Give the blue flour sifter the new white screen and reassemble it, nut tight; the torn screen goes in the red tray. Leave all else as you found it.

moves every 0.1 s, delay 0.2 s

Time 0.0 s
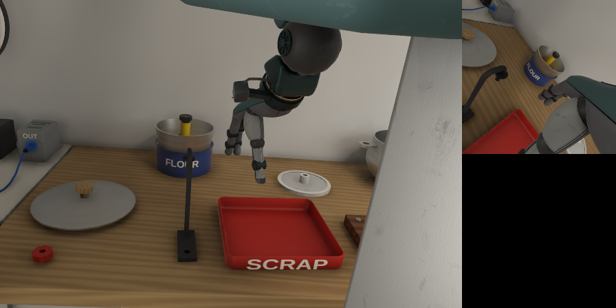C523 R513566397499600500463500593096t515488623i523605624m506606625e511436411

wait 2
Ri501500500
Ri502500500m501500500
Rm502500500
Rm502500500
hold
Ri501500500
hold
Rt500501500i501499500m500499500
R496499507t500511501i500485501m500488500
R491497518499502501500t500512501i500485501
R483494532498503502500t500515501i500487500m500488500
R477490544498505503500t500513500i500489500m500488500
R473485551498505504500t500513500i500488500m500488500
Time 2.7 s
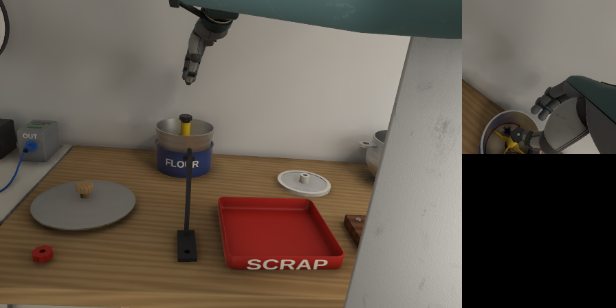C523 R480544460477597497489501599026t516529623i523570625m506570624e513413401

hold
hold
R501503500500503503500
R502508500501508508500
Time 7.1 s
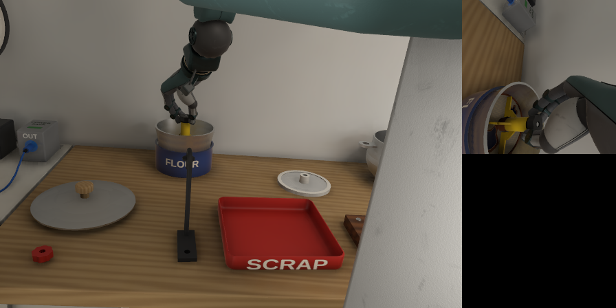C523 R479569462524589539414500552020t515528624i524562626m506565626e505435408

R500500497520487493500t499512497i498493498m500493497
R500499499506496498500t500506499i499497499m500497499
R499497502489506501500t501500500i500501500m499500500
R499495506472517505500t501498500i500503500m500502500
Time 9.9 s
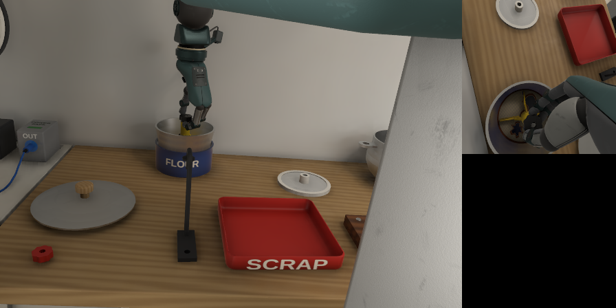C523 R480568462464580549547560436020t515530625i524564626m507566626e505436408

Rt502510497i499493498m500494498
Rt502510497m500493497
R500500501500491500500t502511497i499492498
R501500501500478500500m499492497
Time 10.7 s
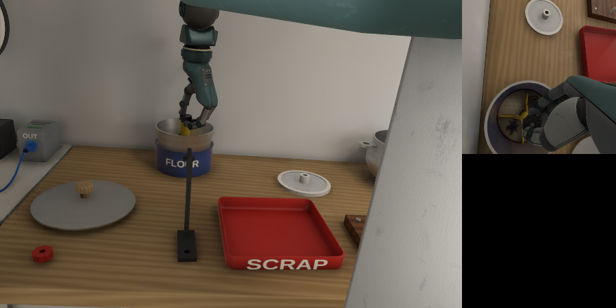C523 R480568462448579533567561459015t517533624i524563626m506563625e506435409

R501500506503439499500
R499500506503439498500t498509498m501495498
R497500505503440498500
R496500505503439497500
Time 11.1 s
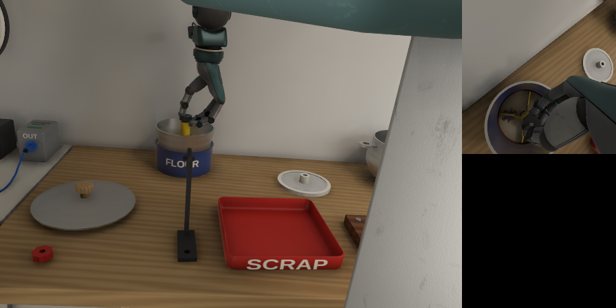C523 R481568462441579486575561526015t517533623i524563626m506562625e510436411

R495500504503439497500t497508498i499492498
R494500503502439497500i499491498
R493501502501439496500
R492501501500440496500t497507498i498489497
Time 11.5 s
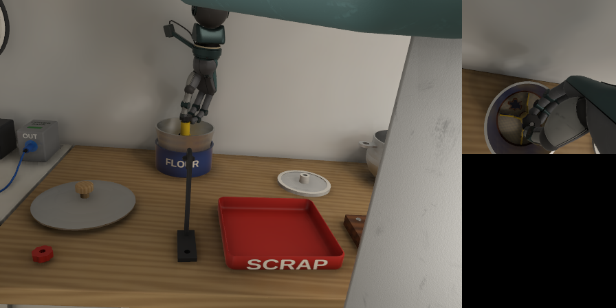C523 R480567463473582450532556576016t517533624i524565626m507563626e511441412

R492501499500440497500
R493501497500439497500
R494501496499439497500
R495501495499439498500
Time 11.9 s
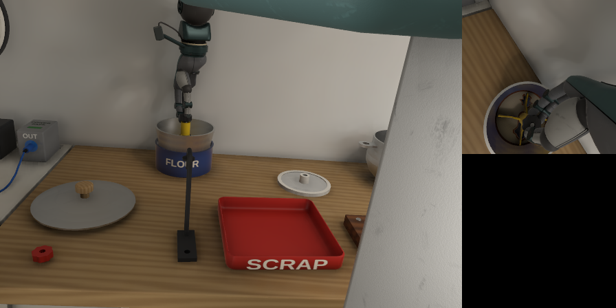C523 R479567464523582448466557575016t515533624i524563626m507563626e508447412

R496501494499439498500
R497501493499440499500
R499501493499440499500
R500500493500439500500
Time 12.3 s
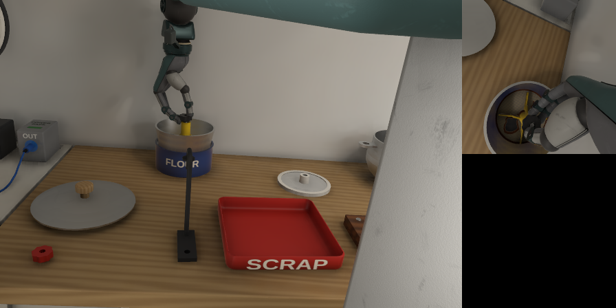C523 R478568464557580484423560523015t515533624i524563626m507563626e503450410

R502500493500439500500
R503500494500440500500
R504500495499440500500
R505500495499439500500
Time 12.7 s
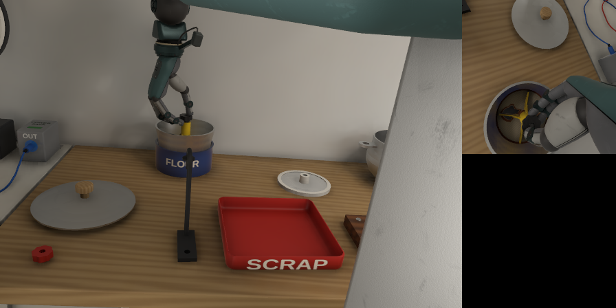C523 R478568463551580533432560458015t515532624i524562626m507563625e500446408

R506500496500439500500
R507500498500440500500
R507500500500449500500
R507500502499461499500t500507498i499493498
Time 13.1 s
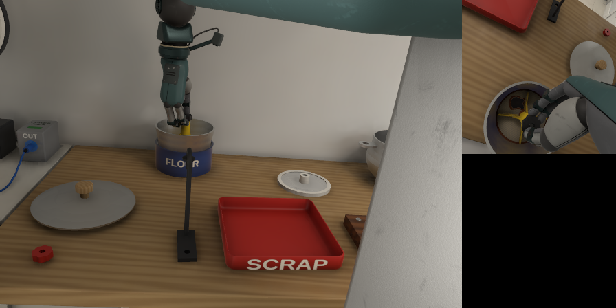C523 R479568462509580560487561421015t515532624i524562626m507563625e501439407

R504500502499477499500t500503499i500497499m500498499
R502500501t500499500i500501500m500501500
R500500500500507500500t500497500i500503500m500503500
R499500498500521500500t500495500i499505500m500505500
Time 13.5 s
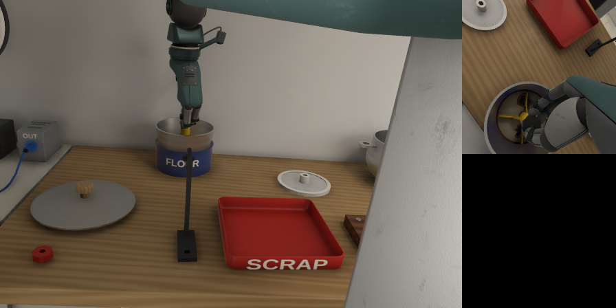C523 R479567462481580557525560424016t515532624i524563626m507563626e503436407

R496500497500537500500t501489500i500511499m500510499
R494500498500551500500t501488500i500509499m500508499
R492500500500559500500t500494501i500505500m500505500
R493501502499560500500i500501500
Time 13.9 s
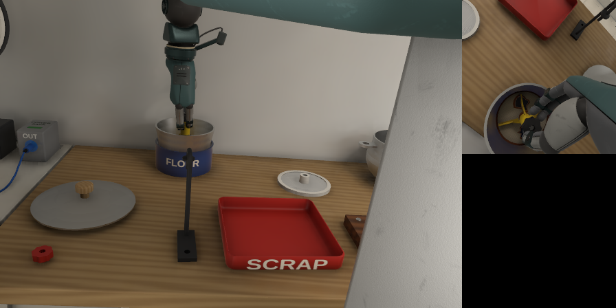C523 R479567461503580560496560420031t515524624i524571626m507570625e502437407

R493501504500560500500
R494500506500561500500t500501500i500499500
R496499507500561500500
R498500507500561500500
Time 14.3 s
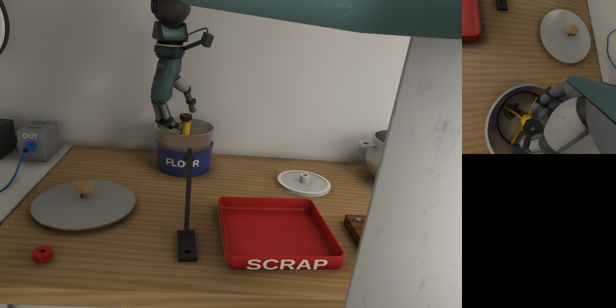C523 R478568462547580538438560450038t515520625i524573625m507573625e500443407

R499500508501560501500
R501500508502561501500
R503500508502561502500
R504500507502561502500
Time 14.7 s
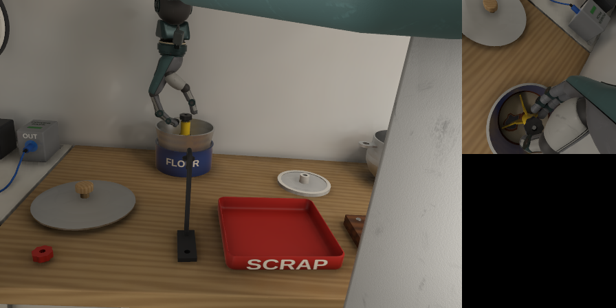C523 R478567463559580490421560514037t515521625i524573626m507573625e501449409

R505499506502560503500
R506499505501560503500
R508500503501560503500
R509500502501561504500
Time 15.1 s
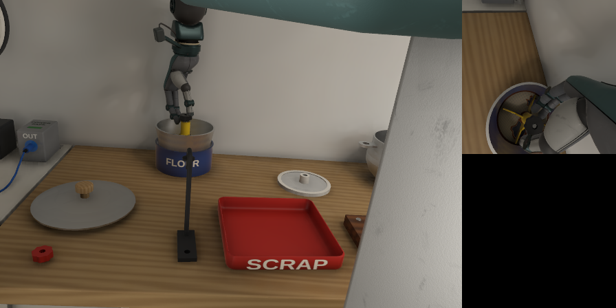C523 R478567464529582451458557571037t515521625i524573626m507573625e506449412

R509500500500561504500
R508500498499560504500
R508500497498560503500
R507500496498560503500t500501500i500499500m499498500
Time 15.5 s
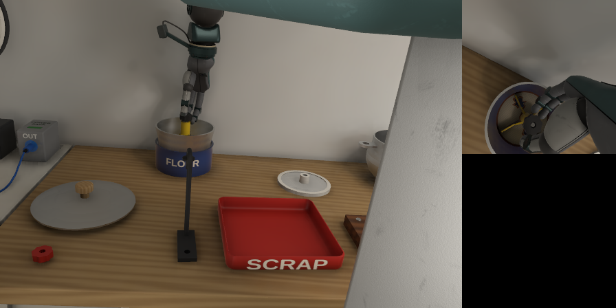C523 R480568464479583448524556579037t515521625i524573626m507573625e510443412

R506501495497561503500t500504499i500497499
R504500494497560502500t500501500i500499500
R503500493496560502500m500499500
R501500492496560501500t500502500i500498500m500496500
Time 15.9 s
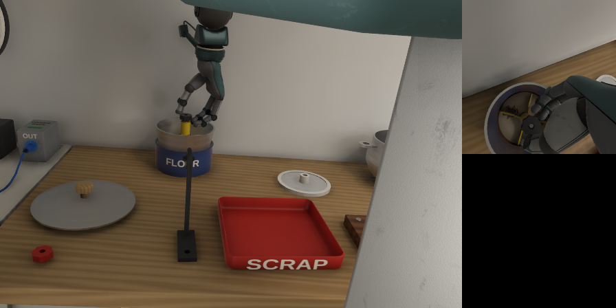C523 R481568464443580481572560534034t515523624i524571625m506572625e511438412

R498500492497561501500t500505500i500495500m500495500
R496500493497560500500i500495500m500495500
R495500495498551500500t500504500i500495500m500495500
R494500497498539500500t500504500i500495500m500495500
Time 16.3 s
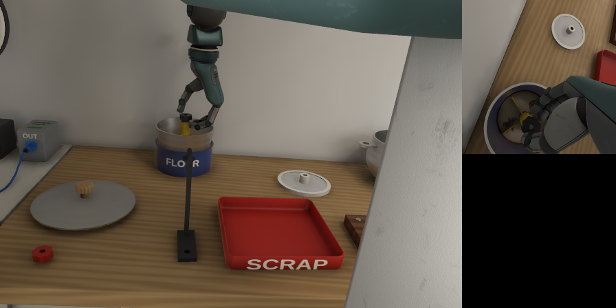C523 R481567462445579528571562466028t515525624i524568625m506568625e509435410

R496501499499523500500t500504500i500495500m500495500
Rt500504500i500497500m500495500
R500500500500502500500t500502499m500499499
Rt501506498i499497499m500497498
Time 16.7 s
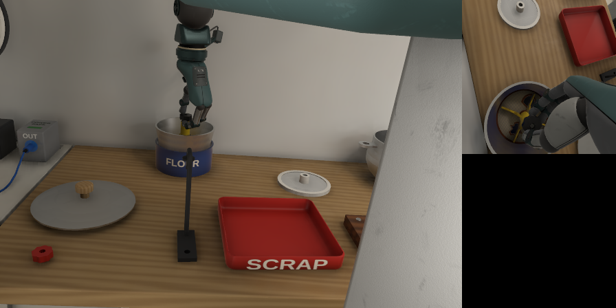C523 R480568462464580549548561436020t515529624i524564626m506563626e505436408

Rt501511497i499495498m500495497
R500500500500499500500i499494498
R501500501500490500500t501511497i499494498m500494498
R501500501500478500500
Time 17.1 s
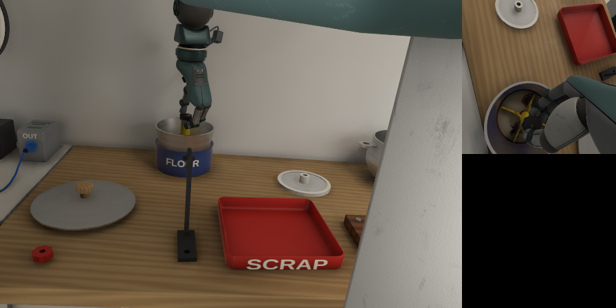C523 R480568462464580549547561436017t515530624i524563625m506563625e505436408

R502500502501462500500i499493498
R504500503502449500500
R504500505502442500500
R502500506503439499500
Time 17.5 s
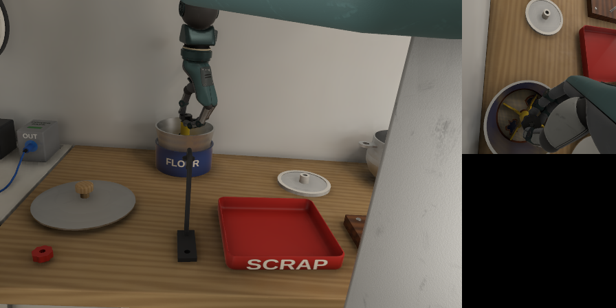C523 R480568462448579533567561459016t516532624i524563625m506562625e506435409

R501499506503439499500
R499499506504439498500
R497499506503440498500t498508498
R496499505503440497500
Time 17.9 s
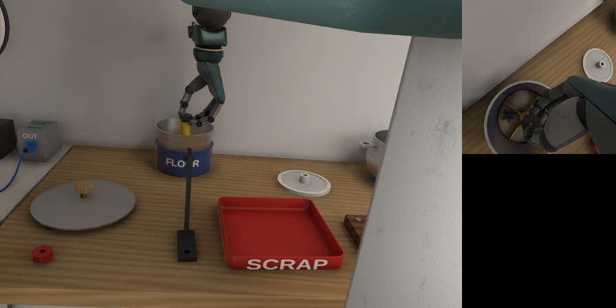C523 R481567463441579486575561525015t517532623i524564626m506562625e510436411

R494500505503439497500
R493500503502439497500
R492500502501439496500
R492500501500439496500
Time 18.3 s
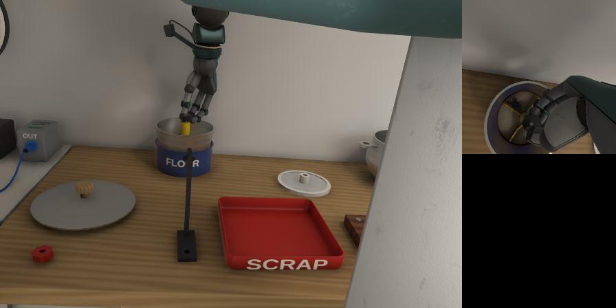C523 R480567464473582450532556576016t516533623i525565626m506563626e511441412

R492500499500439497500
R492501497500439497500t499506499i498491498m500492497
R493501496499440498500
R494501494499440498500
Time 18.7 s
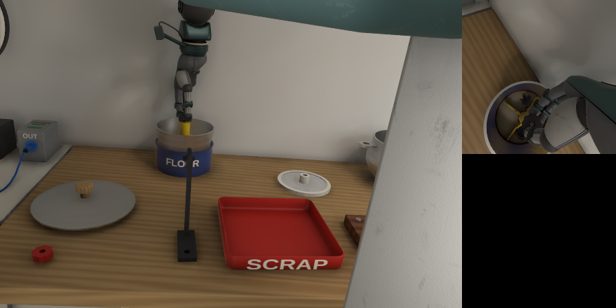C523 R479567465524582448466557575016t515533623i525564626m506563626e508447412

R495500493499440498500
R497500492499439499500
R499500492499439499500
R500500492499439499500t500508498m500494497
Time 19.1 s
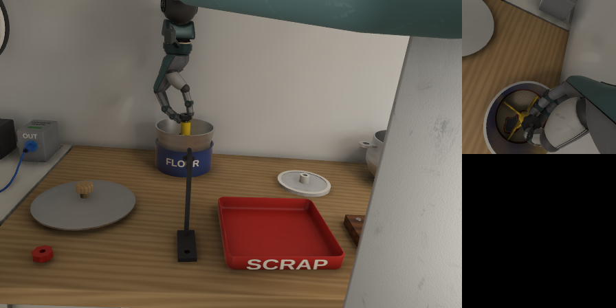C523 R478567464557580483423560524016t515532624i524563626m506562626e503450411

R502500492499439499500
R503500493500439500500
R505500493500439500500
R506500494500440500500
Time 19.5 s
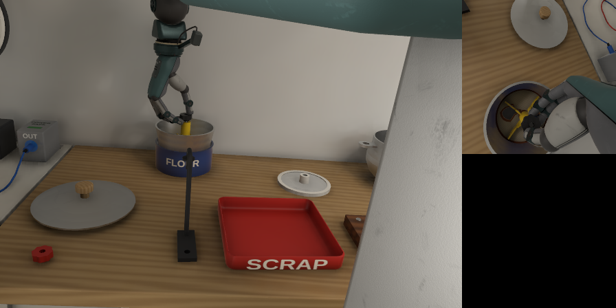C523 R478567463551580532432560458016t515532624i524563626m507562626e500446408

R507500496499440499500
R508500498499440499500
R507500500500449500500
R506500502500461500500t500507498i499494498
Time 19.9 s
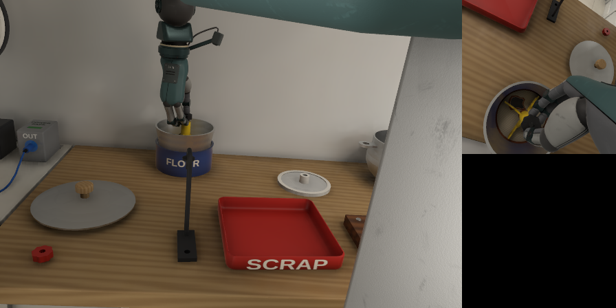C523 R478567462510580560487560421016t515532624i524563626m507562625e501439407

R504500502499477500500t500503499i500498499m500498499
R502500502499490500500t500499500i500501500m500501500
R500500500500506500500t500497500i500503500m500503500
R499500499500521500500t500495500i500504500m500505500
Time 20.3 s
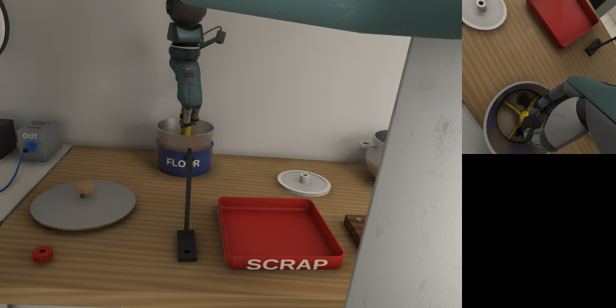C523 R479567462481580557525560424017t515531624i524563626m507562626e503436407

R497500498499538500500t500489500i500510499m500511499
R494500498499551500500t500489501i500508500m500509500
R492500500500558500500t500494501i500505500m500505500
R492500502500561500500t500499500
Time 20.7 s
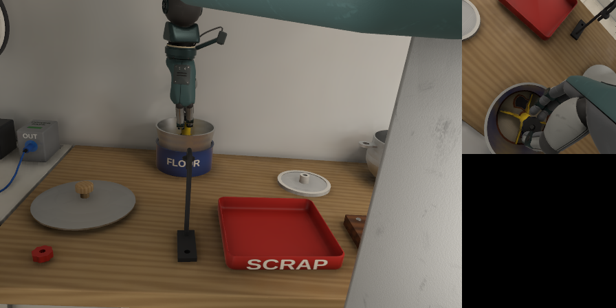C523 R479567462503580560496560420031t515524624i524570625m507570625e502437407

R493500504500561500500
R494500505500561500500
R496500507500561500500
R497500508500561500500
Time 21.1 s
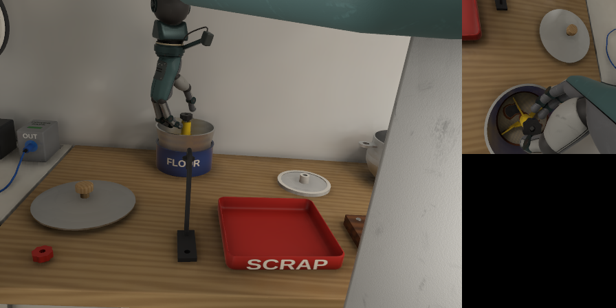C523 R478567462547580538438560450037t515521624i524573626m507573625e500443407

R499500508501560501500
R501500508502560501500
R503500507502560502500
R504499507502561502500
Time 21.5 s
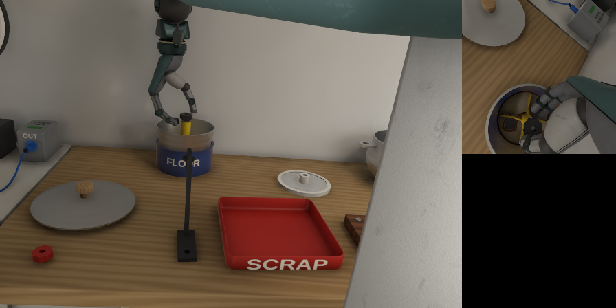C523 R478567463559580490421560515037t515521624i524573626m507573625e501449409

R506499506502561503500
R507500505501560503500
R508500503501560503500
R508500502501560504500
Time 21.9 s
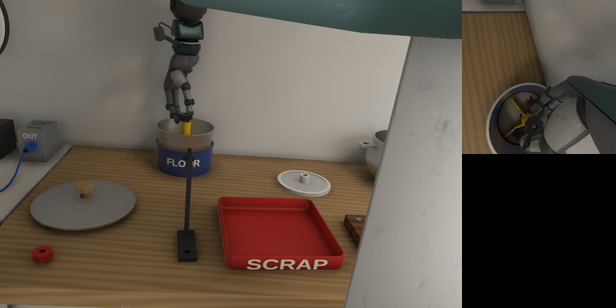C523 R478567464529582451458557571037t515521624i524573626m507573625e506449412

R508499500500560504500
R508500498499561504500
R508500497498561503500
R508501496498560503500t500501500i500498500m500498500
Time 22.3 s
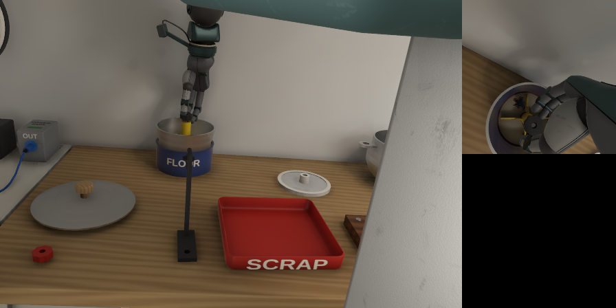C523 R480567464479583448523556579037t515521624i524573626m507573625e510443412

R506501495497560503500t500504500i500497500
R504500494497560502500t500501500i500498500
R502500493496560502500
R501500492496561501500t500502500i500496500m500496500
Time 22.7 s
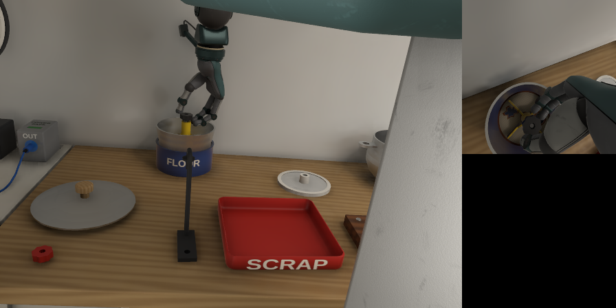C523 R481567464443580481572560534034t515523624i524571626m507571625e511438412

R498500492497561500500t500504500i500494500m500495500
R496500493497560500500i500494500m500495500
R495500495498551500500t500504500i500494500m500495500
R495500497499539500500t500504500i500494500m500495500
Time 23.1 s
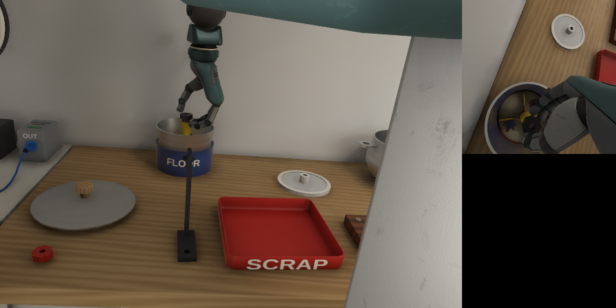C523 R481567463445579528571561466027t515525624i524567626m507567625e509435410

R496500499499523500500i500499500m500495500
R498500500t500504500m500494499
Rt500502500i499495499m500498499
Rt501506499i499492498m499496498
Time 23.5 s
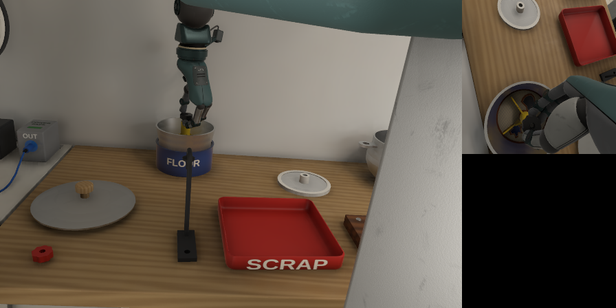C523 R480567462464580549547560436020t515529624i525564626m507563626e505435408

R500500501500499500500t501510497i498490497m499495497
R500500501500490500500m499494497
R501500501501478500500t501511497i498491498m500493498
R503499502501461500500
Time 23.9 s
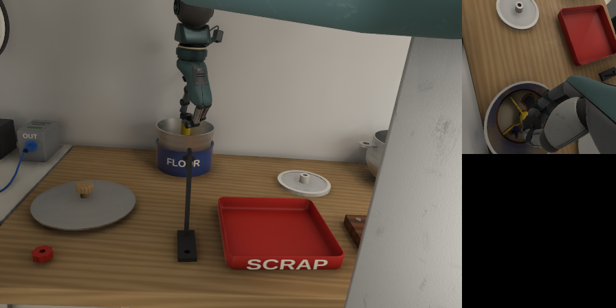C523 R480567462464580548548560436017t515530624i524562626m506562625e505436408

R504499503502447500500i499490497
R503500505503440500500t499509498
R502500506503438499500
R500500507503437499500
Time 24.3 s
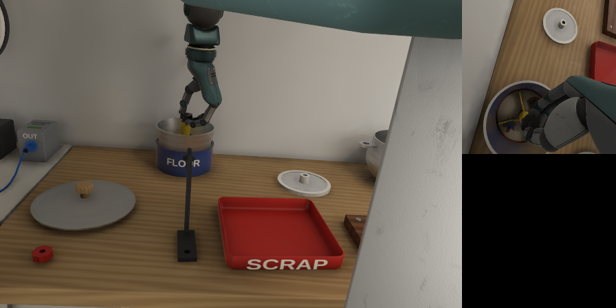C523 R481567462443579522575561474015t516532624i524562626m506561626e508435409

R498500507504437498500
R496499506504437498500
R495500505503437497500
R494500504502437497500
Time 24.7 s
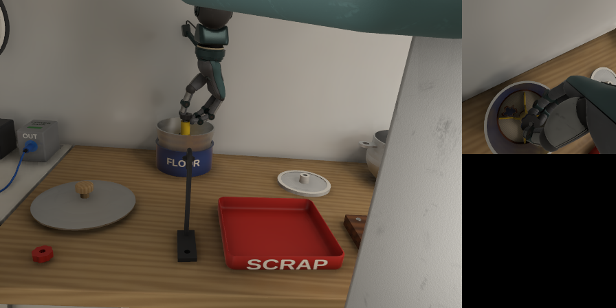C523 R481567463446580474568560543015t516532624i525563626m506561626e511437411

R493500503502437496500
R493500501501437497500t498507498i498490497m500494497
R493501500501437497500
R493501499500437497500
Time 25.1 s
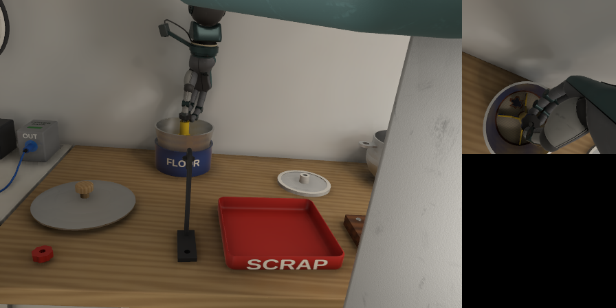C523 R480567465488583445512556582015t516532624i525563626m506561626e510443413

R493501497499437497500i498488497
R494501496499437497500
R495501495499437498500
R497500493499437499500
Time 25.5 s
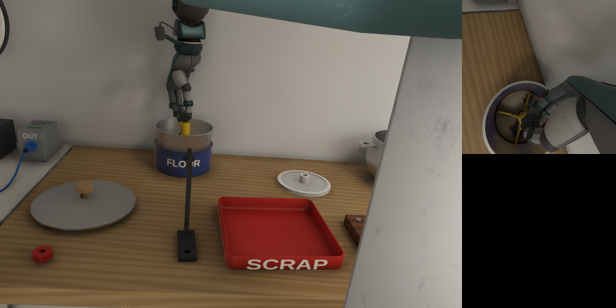C523 R479567465538581456448558563015t516532624i525562626m507561626e506449412

R499500493499437499500
R501500493499436499500
R502500493500436500500
R503500493500437500500
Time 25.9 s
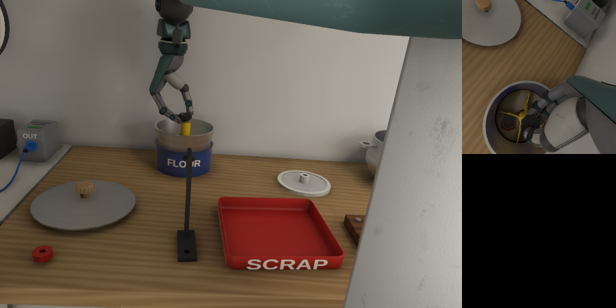C523 R478567464560580500420560500015t515532624i525562626m507561626e502450410

R505500494500438500500
R506500495499437500500
R508500497499437500500
R508500499500447500500
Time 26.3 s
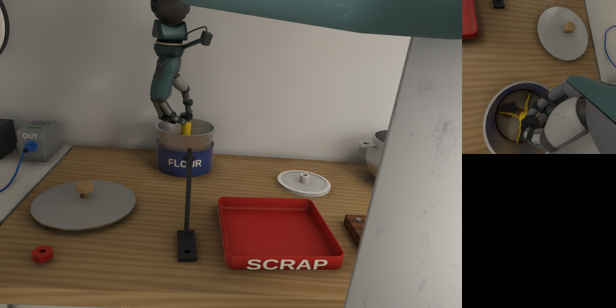C523 R478567463539580546448560439015t515532624i525562626m507561625e500443407

R508500500500459500500t499507498i498492497m500495498
R505500501499476500500t500503499i499497499m500498499
R503500501499489500500t501499500i500501500m500501500
R500500501499505500500t501497500i500503500m500503500
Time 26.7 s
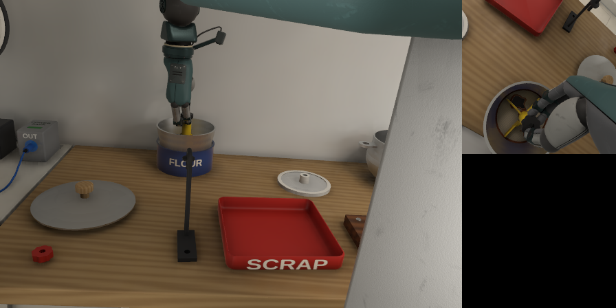C523 R479567462501580561498561420015t514531624i525561626m507561625e502438407

R498500501500520500500t500495500i500505500m500504500
R496500502500537500500t500488500i500513499m500512499
R495500502500549500500t500487501i499511499
R495500503499556500500t500494501i499506499m500507500
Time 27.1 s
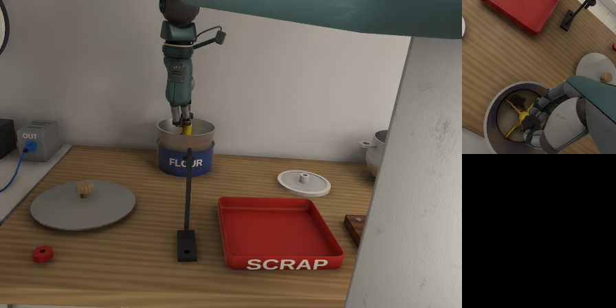C523 R479567463510580560487560421023t515528624i525566626m507565626e502438407

R495500504500558500500m500501500
R496500505500559500500t500502500i500498500
R497500505500559500500
R499500506501559501500
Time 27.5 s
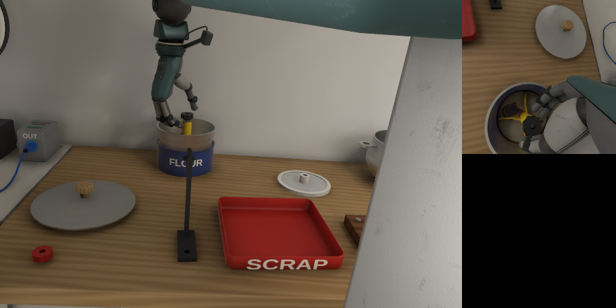C523 R479567463549580535435560454040t515519625i524574625m507573625e500443408

R500500506501558501500t500501500
R501499506503558503500
R503500505505558506500
R505499503509557510500
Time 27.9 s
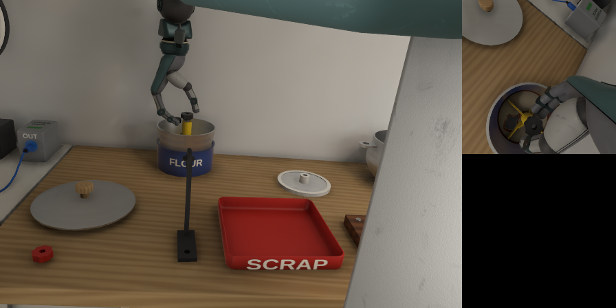C523 R478567464559580488422560517038t515520624i524573625m507573625e502449410

R505498502511556514500t500501500i500499500m500498500
R506498500513554518500t500504500i500498500
R507499499515551522500t500501500i500499500
R507500497517548527500
